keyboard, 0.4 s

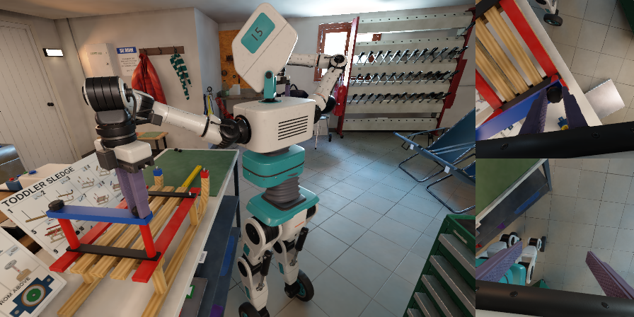R 234 236 1318, 0 100 0, 82 0 57, 128. L -243 299 415, 0 100 0, 84 0 -54, 29. Base. Camera 602, -2 40 92, 100 4 0

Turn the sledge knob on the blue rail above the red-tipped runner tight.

L> e44 x8
